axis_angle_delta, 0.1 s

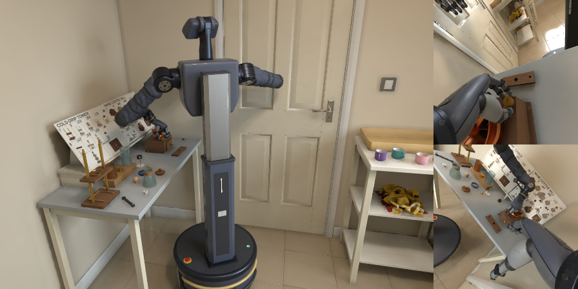R 360 -110 1047, 0 0 -100, 18 98 0, 96, tips 15 -12 123, 21 106 124, 4 106 125, -13 107 122, -28 104 102. L 442 221 863, -1 0 -100, 13 99 0, 24, tips 12 -26 124, 28 -65 126, 4 -65 125, -10 -41 63, -21 -41 56. Base. Camera -1477 403 1541, 89 -26 -36, -29 -96 -3

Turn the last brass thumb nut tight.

right index: 0.0 0.0 0.0
left gripper: 2.0; thumb: 0.9 -0.3 0.0; index: -0.8 -0.1 0.0; middle: -0.4 0.7 0.0; ring: 0.0 0.0 -0.1; little: 0.1 0.0 -0.1
base: 0.0 0.0 0.0
